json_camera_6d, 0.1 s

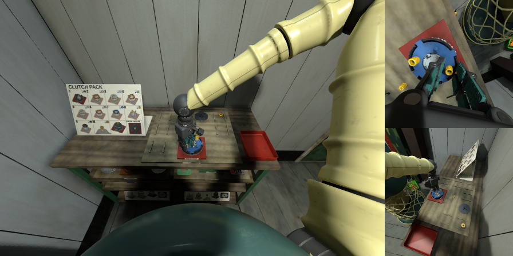R -29 80 639, 0 71 71, -72 49 -49, 28. Base. Head -5 45. Camera 1395, 0 -71 -71
{"arm": {"position": [-0.029, 0.080, 0.639], "rotation": [0.694, 0.509, -0.509, -0.720, 0.488, -0.493], "gripper": 0.028}, "base": [0.000, 0.000, 0.000], "head": [-0.094, 0.783]}

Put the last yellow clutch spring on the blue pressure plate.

{"arm": {"position": [-0.030, 0.078, 0.637], "rotation": [0.694, 0.509, -0.509, -0.720, 0.489, -0.493], "gripper": 0.028}, "base": [0.000, 0.000, 0.000], "head": [-0.094, 0.782]}
